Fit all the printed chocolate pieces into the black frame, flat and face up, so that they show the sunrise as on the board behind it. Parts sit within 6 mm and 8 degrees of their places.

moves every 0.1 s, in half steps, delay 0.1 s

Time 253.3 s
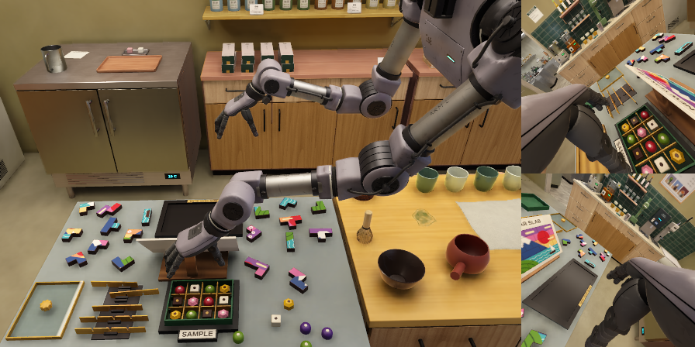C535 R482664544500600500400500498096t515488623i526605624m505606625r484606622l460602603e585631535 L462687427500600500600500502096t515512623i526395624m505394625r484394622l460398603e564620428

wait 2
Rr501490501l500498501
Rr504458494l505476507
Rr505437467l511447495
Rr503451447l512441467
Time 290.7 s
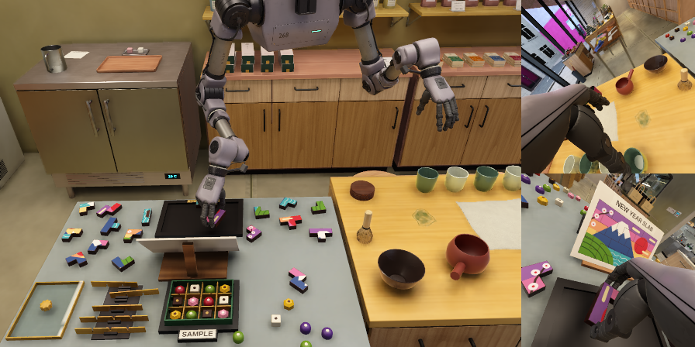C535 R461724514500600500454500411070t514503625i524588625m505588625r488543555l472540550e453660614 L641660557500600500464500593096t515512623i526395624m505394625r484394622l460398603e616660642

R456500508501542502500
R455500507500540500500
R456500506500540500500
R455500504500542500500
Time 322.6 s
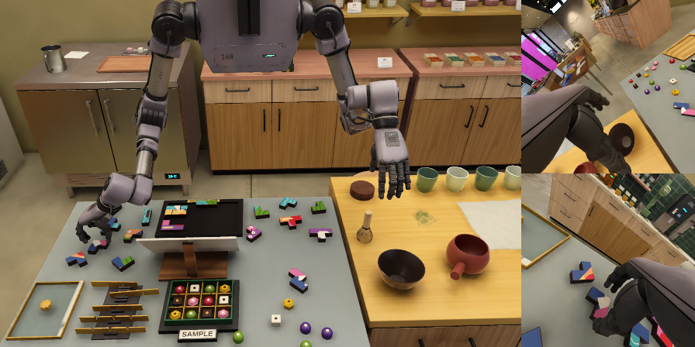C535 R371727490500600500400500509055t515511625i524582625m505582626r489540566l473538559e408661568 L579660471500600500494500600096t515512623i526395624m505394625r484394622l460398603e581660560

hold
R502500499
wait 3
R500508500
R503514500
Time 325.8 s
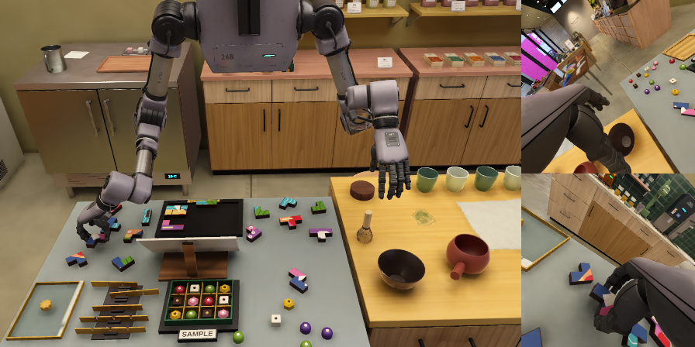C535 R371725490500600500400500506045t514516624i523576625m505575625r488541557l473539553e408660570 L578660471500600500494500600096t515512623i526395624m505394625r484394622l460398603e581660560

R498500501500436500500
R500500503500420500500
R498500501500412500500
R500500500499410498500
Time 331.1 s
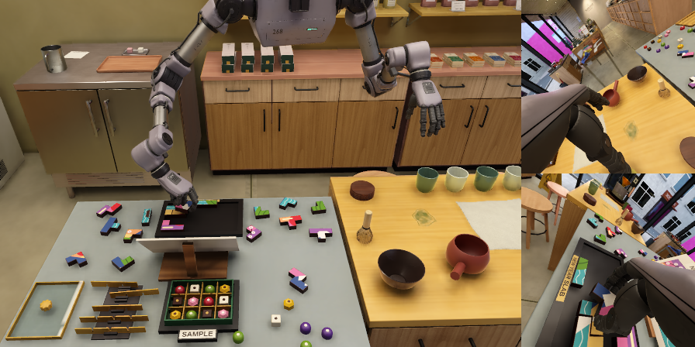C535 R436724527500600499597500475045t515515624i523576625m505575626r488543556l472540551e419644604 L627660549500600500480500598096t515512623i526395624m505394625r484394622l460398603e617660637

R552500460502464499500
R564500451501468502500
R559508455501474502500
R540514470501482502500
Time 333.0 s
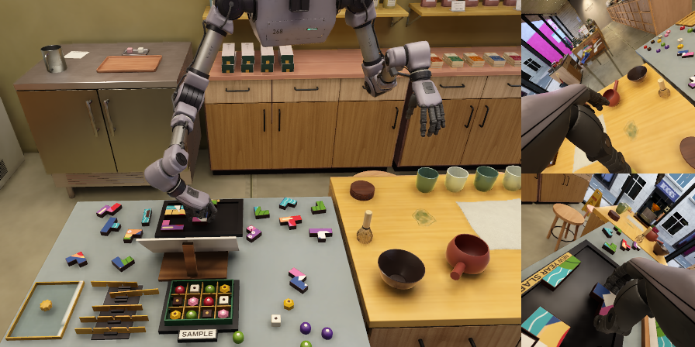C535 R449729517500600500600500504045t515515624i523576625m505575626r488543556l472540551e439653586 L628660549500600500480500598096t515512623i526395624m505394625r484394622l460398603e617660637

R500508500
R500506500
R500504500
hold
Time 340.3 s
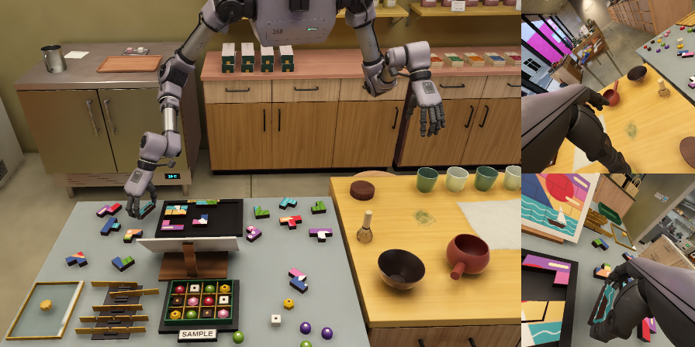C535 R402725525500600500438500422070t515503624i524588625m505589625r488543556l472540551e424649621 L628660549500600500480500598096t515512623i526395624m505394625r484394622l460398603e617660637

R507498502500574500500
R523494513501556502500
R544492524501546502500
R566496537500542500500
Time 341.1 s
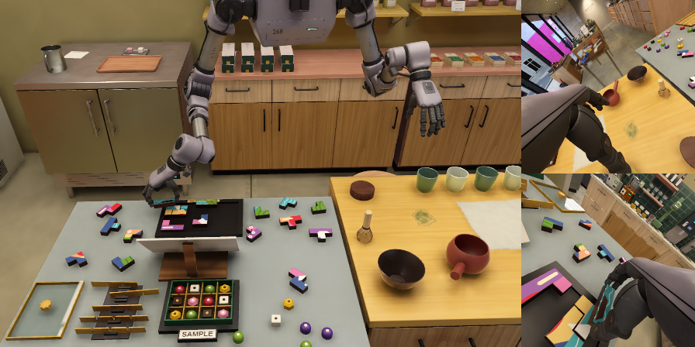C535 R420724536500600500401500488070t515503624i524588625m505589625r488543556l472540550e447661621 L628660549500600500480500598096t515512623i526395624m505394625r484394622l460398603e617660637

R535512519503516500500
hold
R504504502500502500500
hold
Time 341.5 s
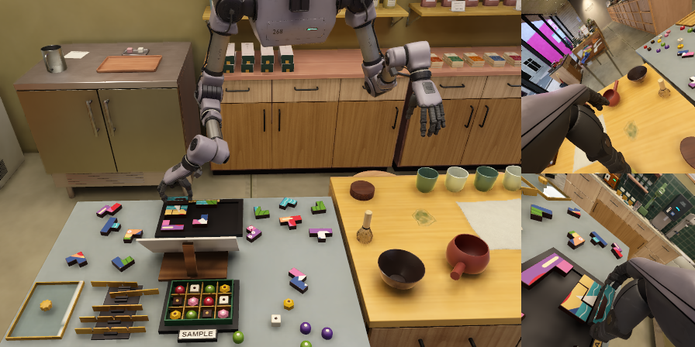C535 R427725539500600501400500498070t515503624i524588625m505589625r488543556l472540550e452663621 L628660549500600500480500598096t515512623i526395624m505394625r484394622l460398603e617660637

hold
R500500500
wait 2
R498500501503500500500
R497500500504502502500
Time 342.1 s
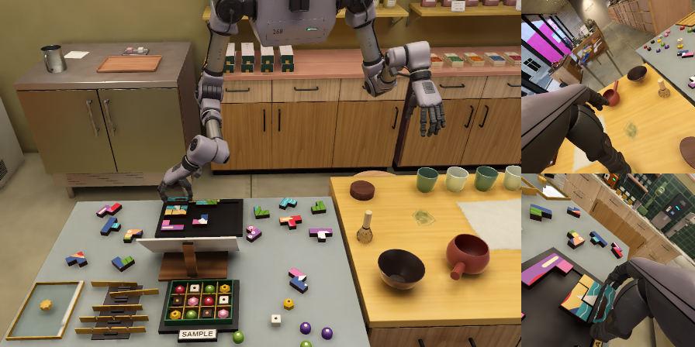C535 R427725540500600501400500499070t515503624i524588625m505589625r488543556l472540550e452663621 L628660549500600500480500598096t515512623i526395624m505394625r484394622l460398603e617660637

R497500500504502502500
R499502498
R500504500
R500504500
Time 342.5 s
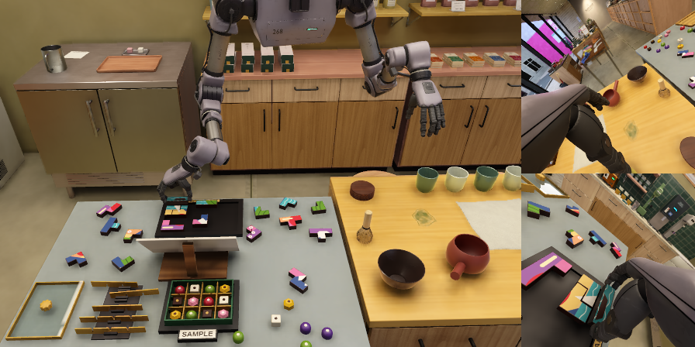C535 R426726539499600502400499499070t515503624i524588625m505589625r488543556l472540550e452663619 L628660549500600500480500598096t515512623i526395624m505394625r484394622l460398603e617660637

R500504500
R500504500
R500506500
R500508500
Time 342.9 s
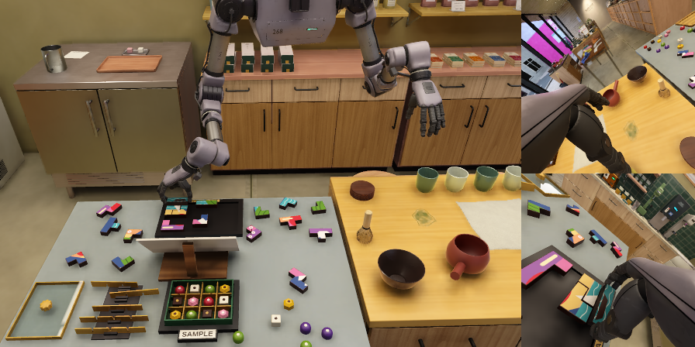C535 R426727539499600502400499499070t515503624i524588625m505589625r488543556l472540550e453663619 L628660549500600500480500598096t515512623i526395624m505394625r484394622l460398603e617660637

R500510500
R500512500
R500512500
R500508500
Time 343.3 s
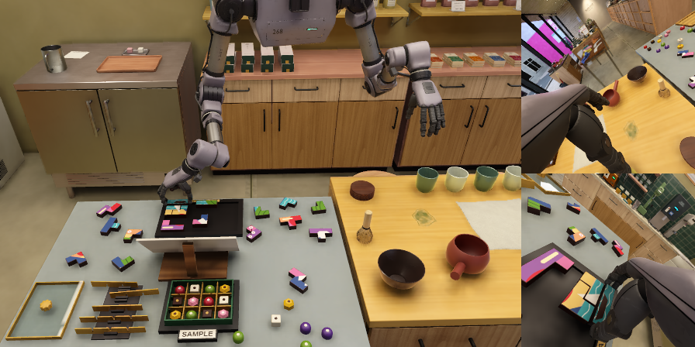C535 R426729539499600502400499499070t515503624i524588625m505589625r488543556l472540550e453664619 L628660549500600500480500598096t515512623i526395624m505394625r484394622l460398603e617660637

R498504501
R498502501
hold
hold
R500502500t501508501i500496500m500496500
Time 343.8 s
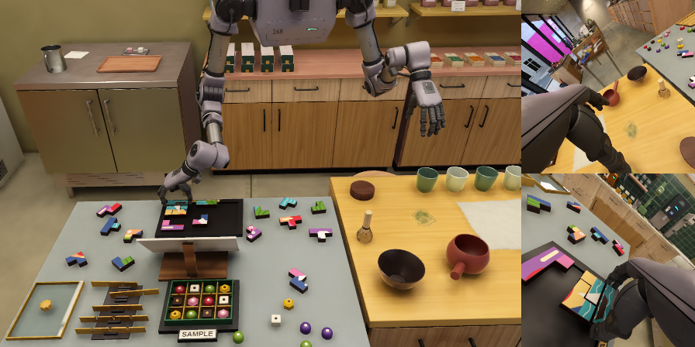C535 R426730540499600502400499499070t515503624i524588625m505589625r488543556l472540550e454664619 L628660549500600500480500598096t515512623i526395624m505394625r484394622l460398603e617660637

Rt500503500i500498500m500499500
Rt500499500i500501500m500501500
hold
Ri500501500m500501500
Rt500499500i500501500m500501500
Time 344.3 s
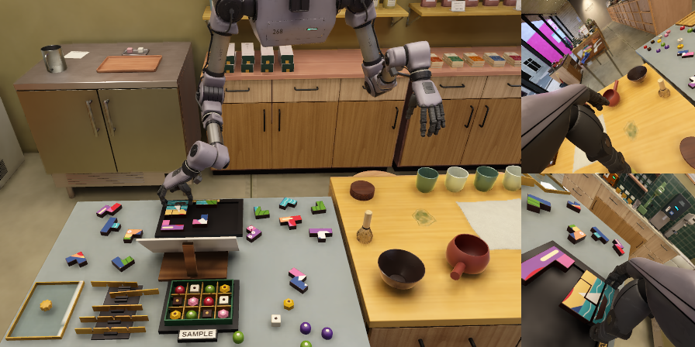C535 R426730540499600502400499499074t515501624i524589625m505590625r488543556l472540550e454664619 L628660549500600500480500598096t515512623i526395624m505394625r484394622l460398603e617660637

R500498500t500498500i500503500m500503500
R500494500t500497500
R500484500t500499500i500503500m500503500r500498504l500499504
R500478500r500499505l501498505
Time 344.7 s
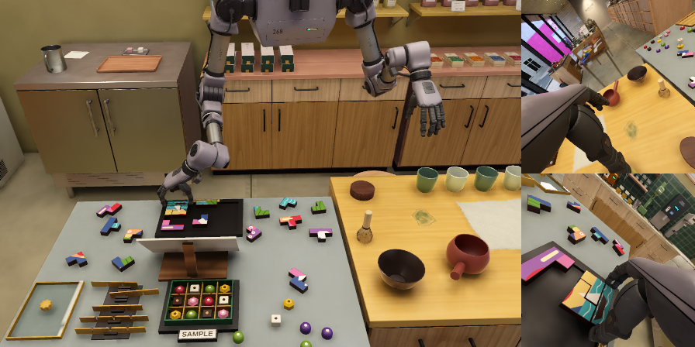C535 R426729539499600502400499499079t515499624i525592625m505593626r488543556l472540551e453663619 L628660549500600500480500598096t515512623i526395624m505394625r484394622l460398603e617660637

R500482500t500501500r500499505l501498506
Rr500499505l500499505
Rr500499505
Rr500499504l500500502
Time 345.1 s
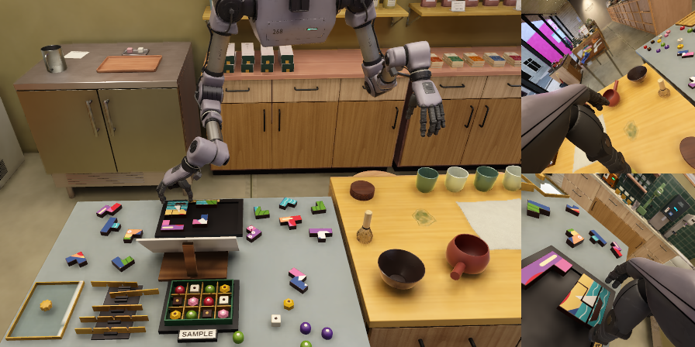C535 R426726540499600502400499499079t515499624i525594625m505594626r489541563l473538558e452663619 L628660549500600500480500598096t515512623i526395624m505394625r484394622l460398603e617660637

R503498498500502500500t500503500i500499500m500499500
R518494494499512498500t500506500i500495500m500495500
R536490488496524498500t500509500i499492500m500492500
R559492482496538498500t500506500i499490500m500490500
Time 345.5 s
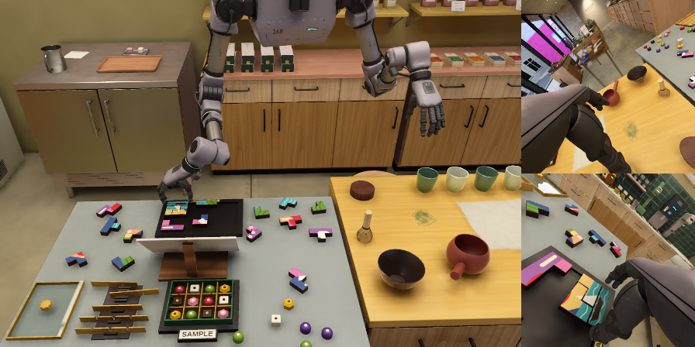C535 R428726539500600502400500505072t515504624i524590625m505591626r489540566l473538559e456664617 L627660549500600500480500598096t515512623i526395624m505394625r484394622l460398603e617660637

R577496476497550500500t500505500i500495500m500495500
R588500470500556500500t500502500i500500499m500499500
R585500470501556502500t500507500i500498500m500498499r500500499l500500499
R566500477501544502500t500501500i500498500m500498500r500500501l500500501
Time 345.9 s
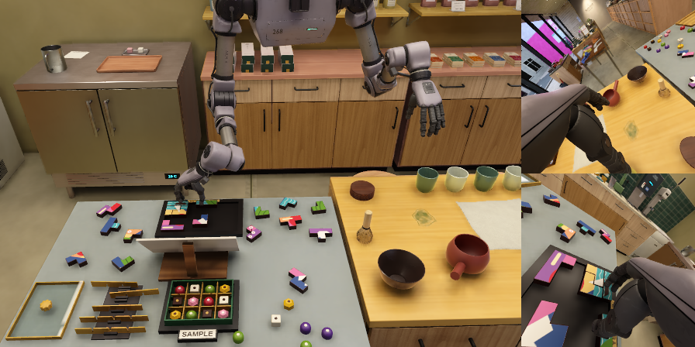C535 R444725534500600500408500539060t515510624i524584625m505584625r489540566l473538559e471666603 L628660549501600500480500598096t515512623i526395624m505394625r484394622l460398603e617660637

R545500486500530500500t500502500m500498500r500500501l500500501
R522500496502514499500t500499500
hold
R500500500
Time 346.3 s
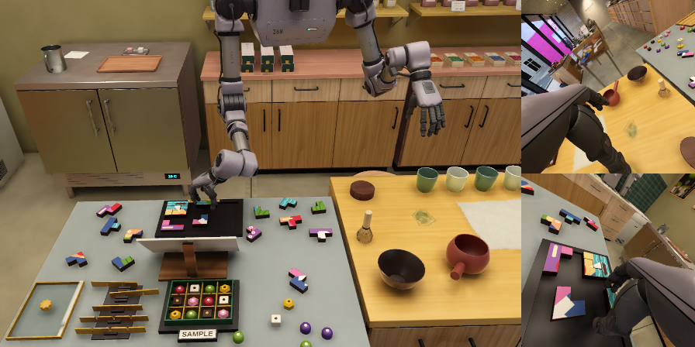C535 R452725531500600501417500555055t515512624i524582625m505582625r489540566l473538560e476665598 L628660549500600500480500598096t515512623i526395624m505394625r484394622l460398603e617660637

hold
hold
hold
hold
R499500498
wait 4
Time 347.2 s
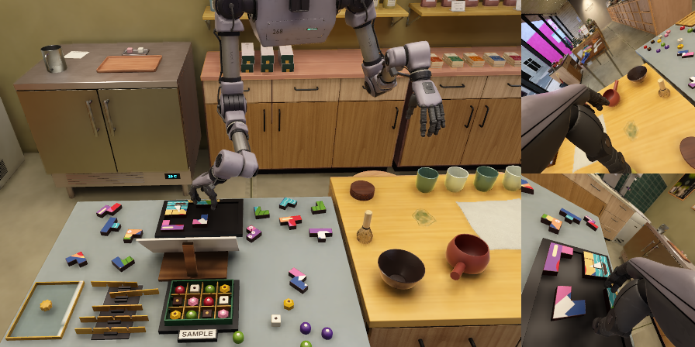C535 R452725531500600501416500555055t515512624i524582625m505582625r489540566l473538560e476665597 L628660549500600500480500598096t515512623i526395624m505394625r484394622l460398603e617660637

B498507502
B495520506
B491535511
B487547514
R504502502 B484556517
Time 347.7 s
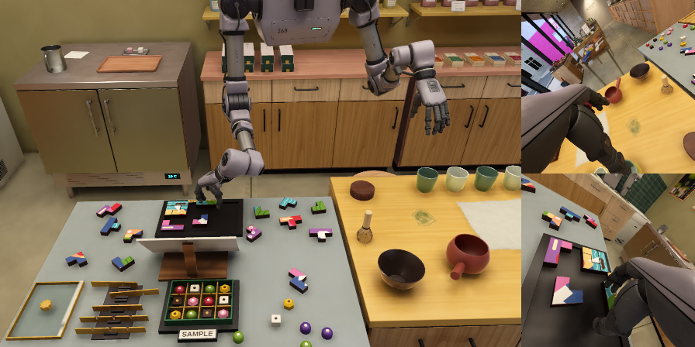C535 R462725534500600501415500553055t515512624i524582625m505582625r489540566l473538560e488665602 L638660555500600500478500598096t515512623i526395624m505394625r484394622l460398603e628660645

B482560518
B482560518
B483556517
B486550515
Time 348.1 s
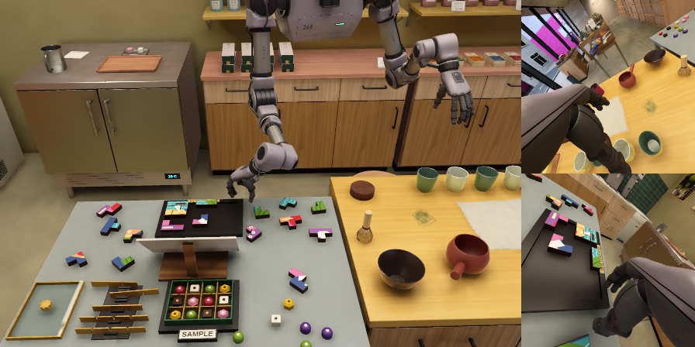C535 R491725543500600501413500549055t515511624i524582625m505582625r489540566l473538560e512665612 L665659573500600500473500596096t515512623i526395624m505394625r484394622l460398603e650660662

B489539512
B493527509
B496512504
hold
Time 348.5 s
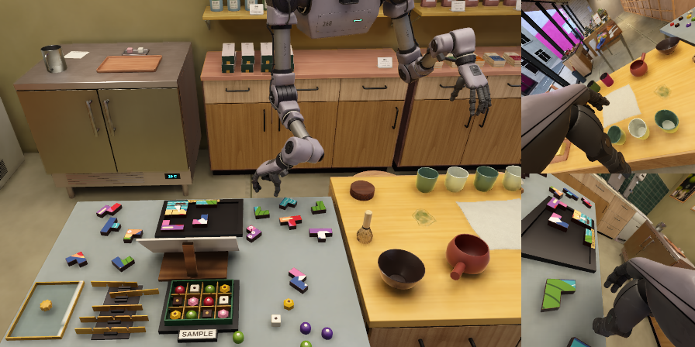C535 R508725549500600501411500546055t515511624i524582625m505582625r489540566l473538560e524665617 L681659585500600500470500595096t515512623i526395624m505394625r484394622l460398603e661660671

hold
hold
hold
hold
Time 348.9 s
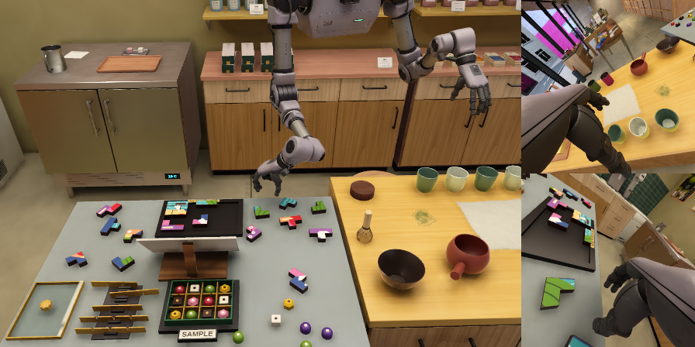C535 R507725549500600501411500546055t515511624i524582625m505582625r489540566l473538560e524665617 L680660584500600500470500595096t515512623i526395624m505394625r484394622l460398603e660660671

hold
R520500493
R541500484
R568500473
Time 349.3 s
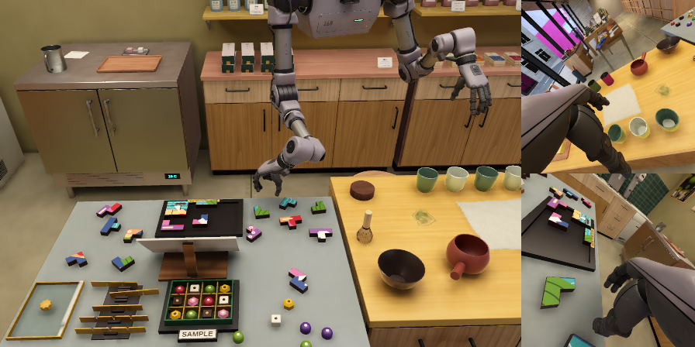C535 R509725548500600501411500546055t515511624i524582625m505582625r489540566l473538560e527664615 L680660585500600500470500595096t515512623i526395624m505394625r484394622l460398603e661660671

R580500469
R575508473
R551514481
R524512492
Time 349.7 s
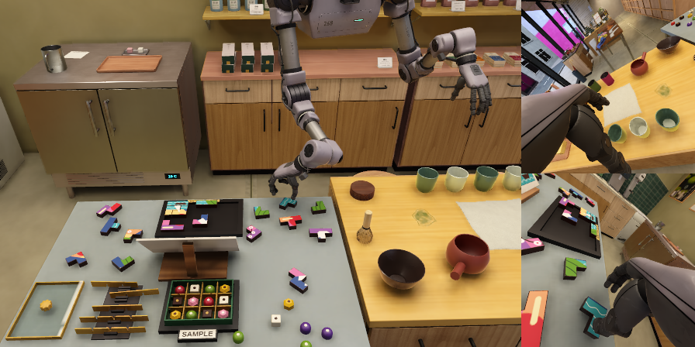C535 R524726543500600501411499546055t515511624i524582625m505582625r489540566l473538560e537661609 L680659584500600500470500595096t515512623i526395624m505394625r484394622l460398603e661660671

hold
hold
hold
hold
R498508501497502500500
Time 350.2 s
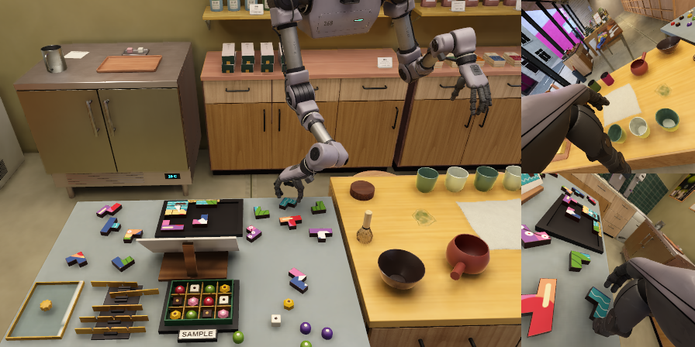C535 R526727542500600501411500546055t515511624i524582625m505582625r489540566l473538560e538661608 L680660585500600500470500595096t515512623i526395624m505394625r484394622l460398603e661660671

R498516501
R498520501
R500520500
R502518499
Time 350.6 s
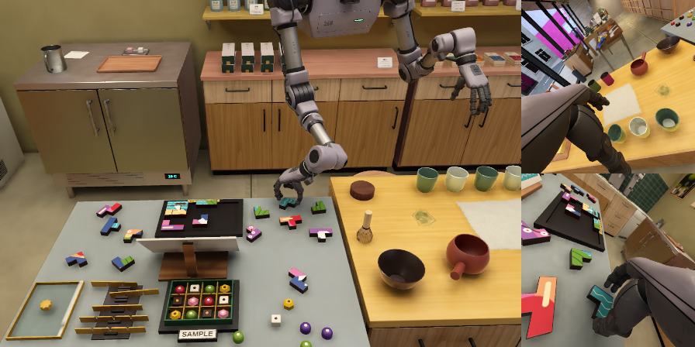C535 R525730542500600500412500547055t515511624i524582625m505582625r489540566l473538560e538661608 L680660585500600500470500595096t515512623i526395624m505394625r484394622l460398603e661660671

R502514499
R500506500
hold
hold
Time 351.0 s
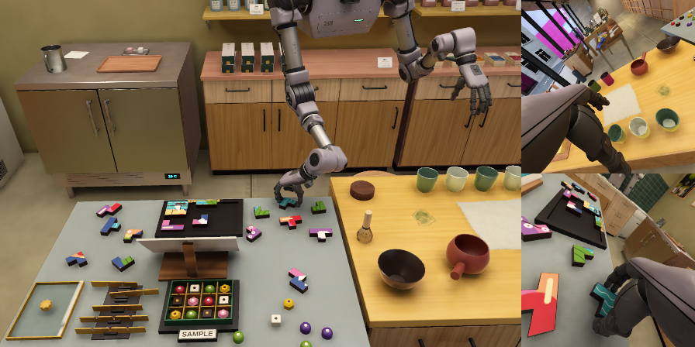C535 R526732542500600499412500547055t515511624i524582625m505582625r489540566l473538560e538660607 L680660585500600500470500595096t515512623i526395624m505394625r484394622l460398603e661660671

hold
Rt500502500i500498500m500498500
Rt500505500i500495500m500495500
Rm500495500
Rt500505500i500495500m500495500
Rt500499500i500495500m500498500
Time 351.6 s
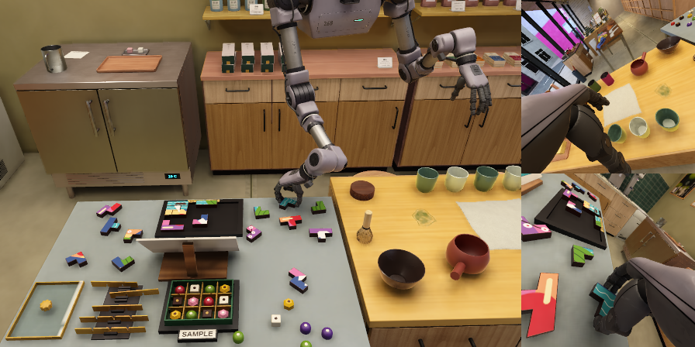C535 R525732542500600499412500547047t515515624i523577625m505577625r489540566l473538560e538660607 L680660585500600500470500595096t515512623i526395624m505394625r484394622l460398603e661660671

Rt500502500i500499500
Rt500507499i500499500m500498499r500500498l500500498
Rt501511499i500498500m500496499r500500497
Rr500500497l500500497
R500494500t501510499i500495499m500494499r500500497
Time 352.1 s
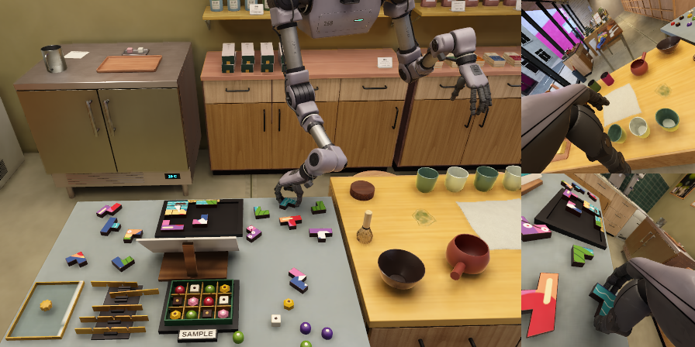C535 R526732542500600499412500547046t515516624i523577626m505577625r489540564l473538558e538660607 L680660585500600500470500595096t515512623i526395624m505394625r484394622l460398603e661660671

R500486500r500500497l500500498
R500474500r500500497l500500498
R500468500r500500497l500500498
R500470500
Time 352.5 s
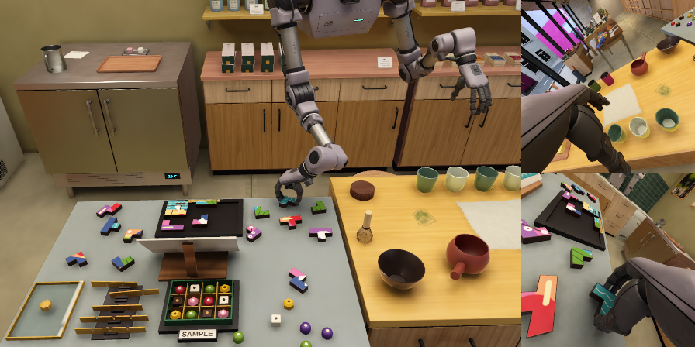C535 R526729542500600499412500547045t515516624i523577625m505576625r489540560l473538555e538661609 L680660585500600500470500595096t515512623i526395624m505394625r484394622l460398603e661660671

R500480500500498500500r500501497l500501498
R500490500500486500500
R500498500501470502500
R501500502500444500500r500501499l500501498
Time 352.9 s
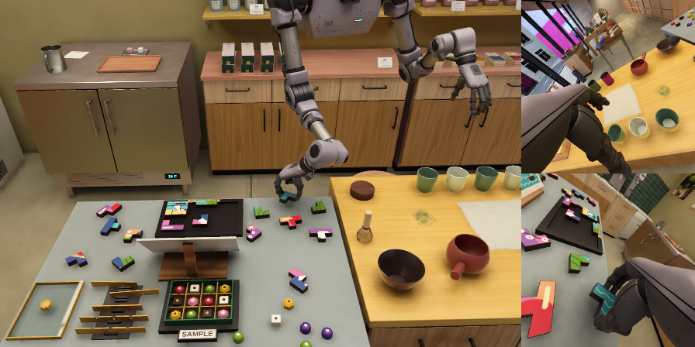C535 R525725542500600499409501541045t515516624i523576625m505576625r488541557l473538553e538662612 L680660584500600500470500595096t515512623i526395624m505394625r484394622l460398603e661660671

R500500500500422500500
R498500501500410500500
R498500501500410500500
R500500500498420501500
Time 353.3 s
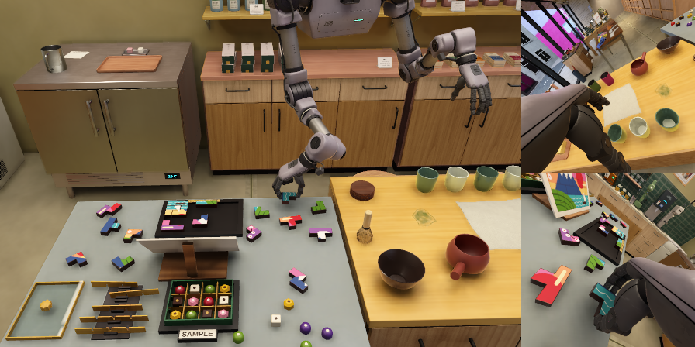C535 R525725542500600500401500488045t515516624i523576625m505576625r488542556l472539551e536665626 L680660585500600500470500595096t515512623i526395624m505394625r484394622l460398603e661660671

R497500500498432501500
R480496497499444498500
R458492497499456498500
R426492496497462500500
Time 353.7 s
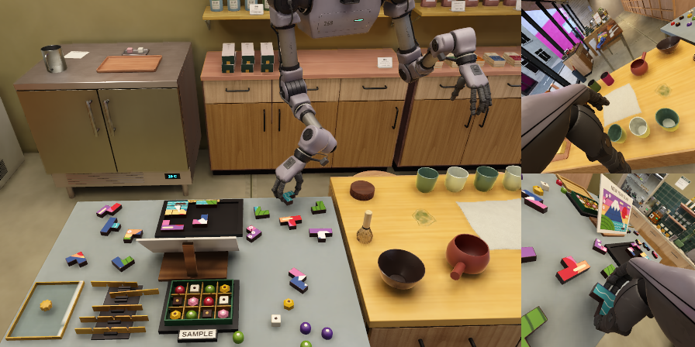C535 R523724542501600500416501446045t515516624i523576625m505576625r488542556l472539551e529666636 L680659585500600500470500595096t515512623i526395624m505394625r484394622l460398603e661660671

R406496496498464501500
R397498493500466500500
R394500493500464500500
R394500493500464500500
